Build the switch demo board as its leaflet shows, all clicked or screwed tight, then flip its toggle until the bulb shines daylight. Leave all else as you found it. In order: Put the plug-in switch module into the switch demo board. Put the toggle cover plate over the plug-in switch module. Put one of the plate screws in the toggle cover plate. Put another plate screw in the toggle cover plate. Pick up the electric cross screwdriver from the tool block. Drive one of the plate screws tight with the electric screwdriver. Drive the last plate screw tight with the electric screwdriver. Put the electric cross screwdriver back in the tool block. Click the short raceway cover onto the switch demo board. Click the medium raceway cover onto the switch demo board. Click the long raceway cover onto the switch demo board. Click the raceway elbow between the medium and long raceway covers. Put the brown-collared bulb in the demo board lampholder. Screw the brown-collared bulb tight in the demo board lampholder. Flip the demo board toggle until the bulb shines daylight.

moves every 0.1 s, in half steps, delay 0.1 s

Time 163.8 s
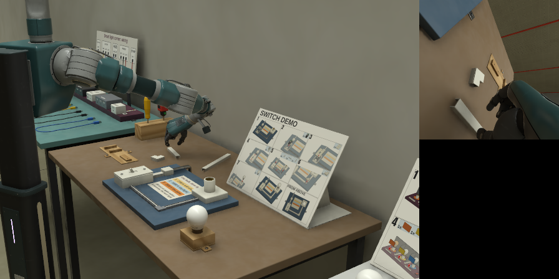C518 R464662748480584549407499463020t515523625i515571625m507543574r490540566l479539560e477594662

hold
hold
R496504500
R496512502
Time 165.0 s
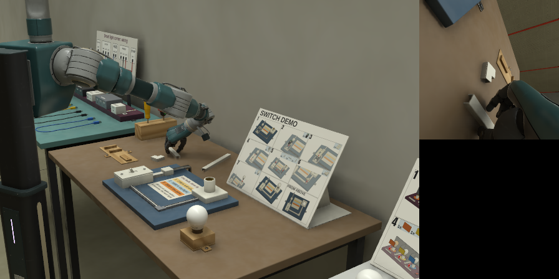C518 R464671750481585549407500464014t515527625i515569625m507543574r490540566l479539560e472598667

Rt501505500
Rt501505500i500495500
Rt501506500i500495500
Rt501506500i501495500
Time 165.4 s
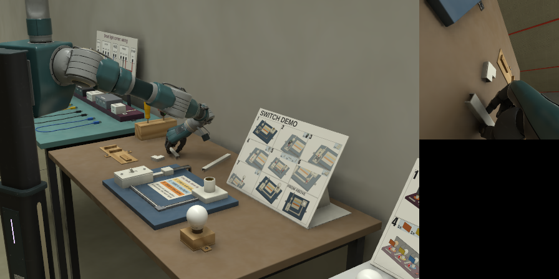C518 R464671751481585549407500464008t514531625i515564625m507543574r490540566l479539560e472598668

Rt501506498i501495498
Rt502513495i502488496m500500497r500500497l500500498
Rt503520492i503481493
Rt502515495i502485495m500500497r500500497l501500497
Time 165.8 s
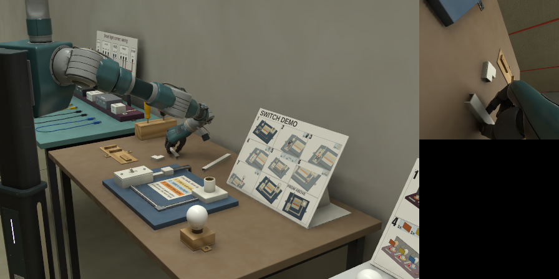C518 R464671751481585549407500464005t514534624i515563625m507544573r490540565l479539559e472598668

Rt502511496i502488496m500500497r500500497l501501497
R496494498t501507498i501491498m500500497r500500497
R496486496t501508498m500500497r500500497l500500498e508488496
R495472486500504500500i501492498m500500497r500500497l500500498
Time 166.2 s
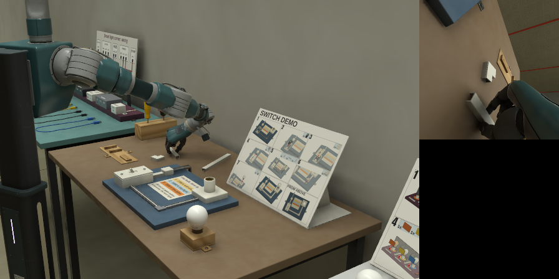C518 R464671751481585549407500464005t515533624i515563625m507544570r490540562l479540556e472598667

R490462467500508500500
R481458441502514500500m500500497r500501497l500501498
R473458418502518500500t501511497i502490497m500500497l500501498
R468462402500522500500t501513496i502488496e545464376
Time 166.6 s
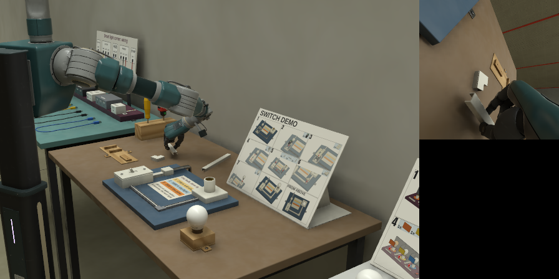C518 R462665744484585550405500470005t515533624i515562625m507544567r490540559l479540554e480594655

R464464396500524500500t501515495i502486495m500501498r499501499l500501498
R462464396500524500500t502517494i502484494m500501498
R462464396500524500500t502519493i503483493r500501499l500501499
R466466400500524502500t502520493i503482493r500502499
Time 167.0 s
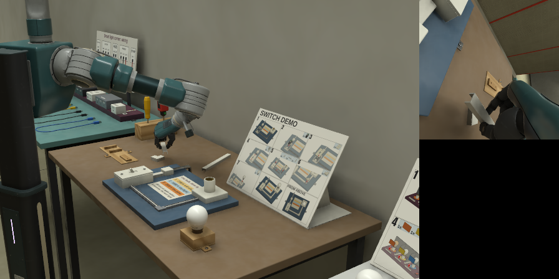C518 R454656719495585553401501489005t514534624i515562625m507545563r490541557l478541551e488583620

R467468408500522502500
R474476428500516500500t502517494i503483494
R481484453500510500500t502511497i502489497
R489492477t502509497i502491497
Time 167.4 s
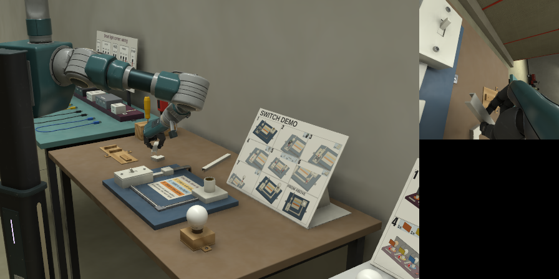C518 R449650701503585553400501504005t514534624i515562625m507545563r490543556l478542551e487574604

R494496494t501508498i501492498
hold
hold
hold
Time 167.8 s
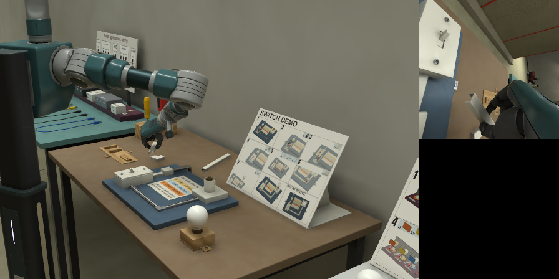C518 R449649699503585553400500505006t515533624i516563625m507545563r490543556l478542551e487573603

B500498494
B499494482
B497489467
B496485453
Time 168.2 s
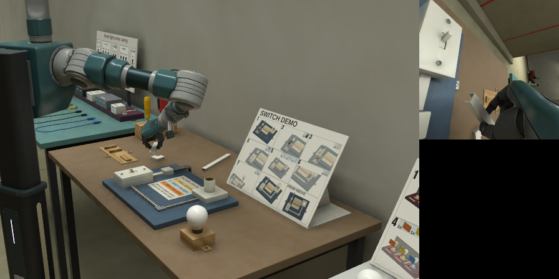C518 R452649696505585553400500509006t514533624i515563625m507545563r490543556l478542551e487573595

B496482442
B495479434
B494477430
B494477428
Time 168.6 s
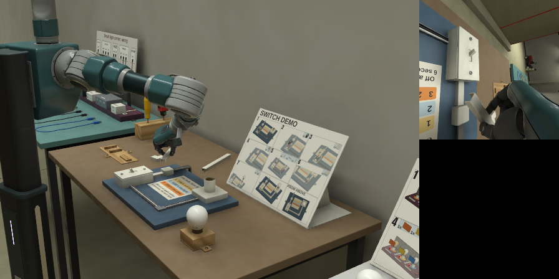C518 R466649676513585552403500524006t514533624i515563625m507545563r490543556l478542551e485573574

B494478429
B494480434
B495482442
B497486453
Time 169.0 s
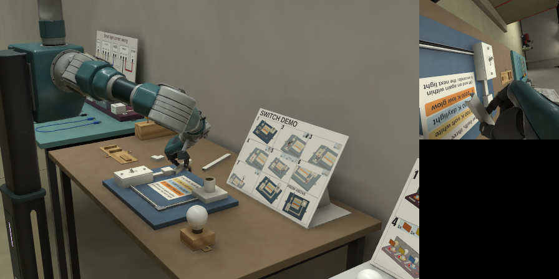C518 R480649646524585548410500544006t514533624i515563625m507545563r490543556l478542551e477573543

B498490466
B499494481
hold
hold
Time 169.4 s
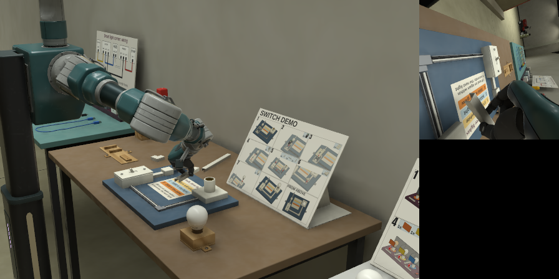C518 R484649630529585545416500554006t514533624i515563625m507545563r490543556l478542551e470573527

hold
hold
R498500498500502500500
hold
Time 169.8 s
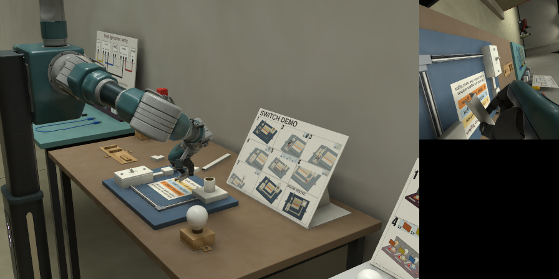C518 R484649630529585545416500553006t514533624i515563625m507545563r490543556l478542551e470573528

hold
hold
R492506494500506500500
R489514483500514500500
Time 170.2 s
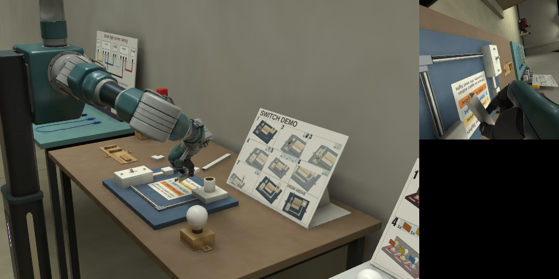C518 R484649630529585545416500555006t514533624i515563625m507545563r490543556l478542551e470573527

R482526467500526500500
R476536457500536500500
R473542452500540500500
R475540454498540498500
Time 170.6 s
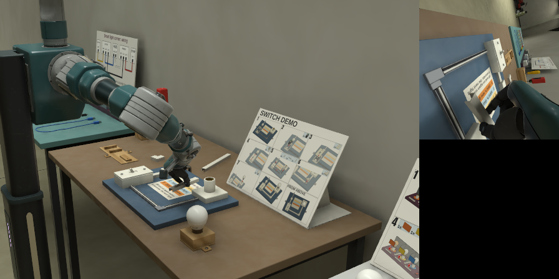C518 R481656622538585537430500571006t514533624i515563625m507545563r490543556l478542551e466570523

R480530465498532498500
R485516479500520500500t502510497i502489497
R490508493502510500500t502513496i502487496
Rt501508498i501491498
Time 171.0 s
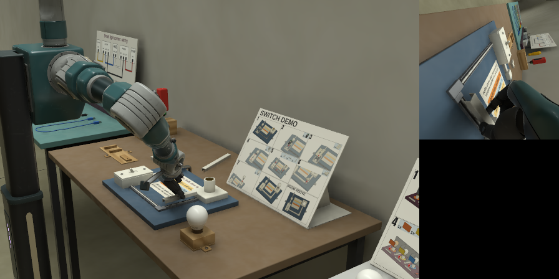C518 R478662614544585529446500584005t515533624i516563625m507545563r490543556l478542551e462567520

hold
hold
Ri501491497
hold
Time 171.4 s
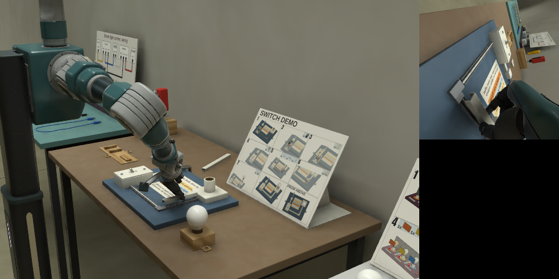C518 R478662614545585529446499584006t515533625i515563626m507545563r490543556l478542551e462567520

R496502508
R499506512500502498500
R503510514500502496500
R505514514500502494500
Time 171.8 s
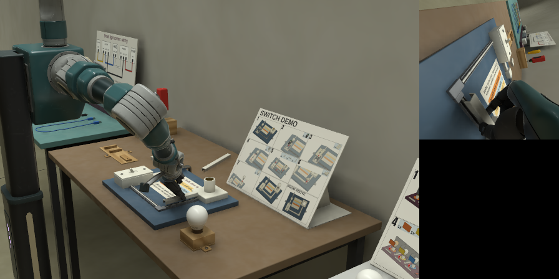C518 R479663616546584529446500584006t515533625i515562625m507545563r490543556l478542551e463568521

R501512510500504496500
R500508508t500511497
R500506506t500513496i502490497
Rt500515495i502488496
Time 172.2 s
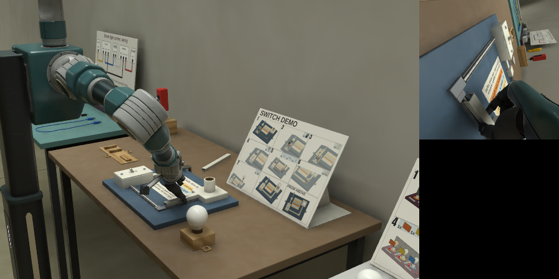C518 R479665616547584529448500585006t515533625i515562625m507545563r490543556l478542551e463571521

Rt501517494i503486495
Rt501518493i502484494
Rt501520493i503482494
R498502504500498502500t501519493
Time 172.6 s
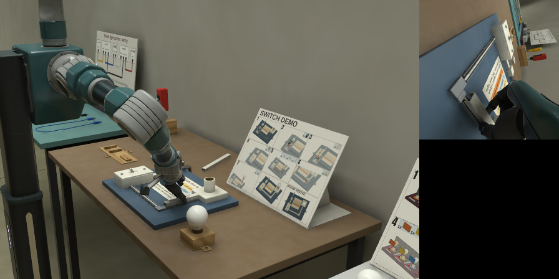C518 R479665616547584529448500585005t515534624i516562625m507545563r490543556l478542551e463571521

R498502500502496504500
R500502500i502481493
R498506500502498502500t501518494i501482493
R496508504t501513496i500486495e504508500
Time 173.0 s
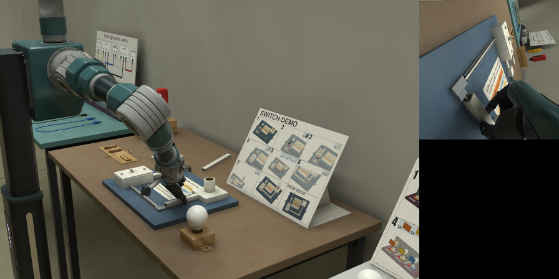C518 R480666616545584530447499585004t515534624i517562625m507545563r490543556l478542551e465569522

R498510504t502515495i502484494e498518494
R500510502500498502500t502507498i502492498e496516494
Rt502499500i501499500e500504502
Rt502498501i501500500
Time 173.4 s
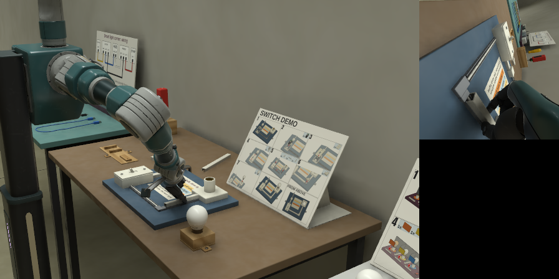C518 R479666616545584530447499585004t512535623i516564625m507545563r490543556l478542551e465570522

Rt501498500i500501500
Rt500499500i500503500
Rt500498499i500505500
Rt500494500i500508501m500499505r500500503l500499501
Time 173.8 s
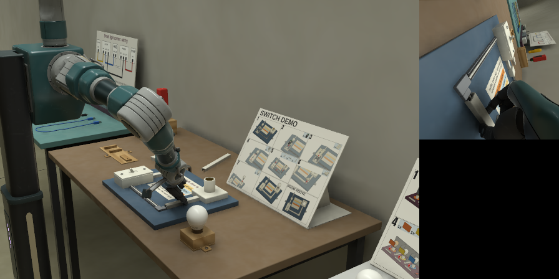C518 R480667615545584530447498585009t515530624i516563625m507545563r490543556l478542551e465570522

Rt500493500i499509501m500499506r500499504l501498505
Ri498509501m499500507r500498507l500498504
Rt500498501i498508501m499500506l501498504
Ri499505500m499500505r500500503l500499504
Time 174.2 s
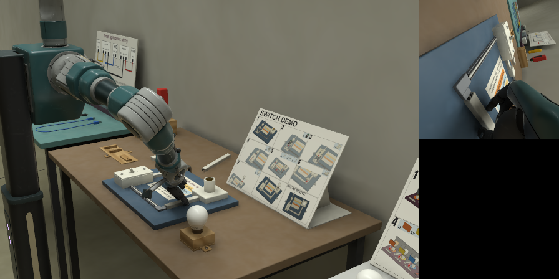C518 R480667616545584530446498584018t514525624i515571625m506544569r490541561l478540555e465570523

Ri500499500m500500504r500499504l501500504
Rt502505499i501493499m500500502r500499502
Rt502511498i502486498m500500498r500499499l500501499
Rt503517496i503482496m500500497r500500497l500500497
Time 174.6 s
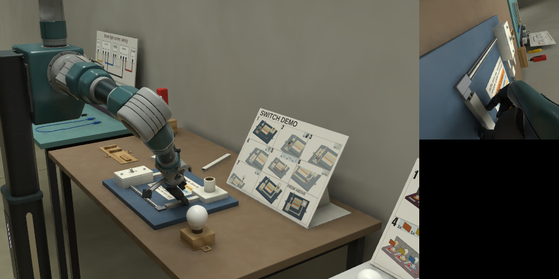C518 R480667615545584530447499584016t514526624i515570625m506544574r490540565l479539559e465570522

Rt502512497i501488497m500500497
Rt501504499i500498500m500500497r500500497l501501498
Rt500496501i498506501m500500497r500500497l501501498
Rr500501498l500501499
Ri499505501m500500501r500501501l500500501
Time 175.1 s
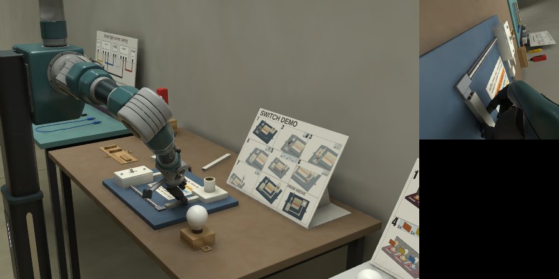C518 R480667615545584530447499584007t514531623i516563624m506544569r490540561l479540555e465570523

Rm500500503r500500503l500499502
Rl500499503
Rt501499500m500500503r500500502
hold
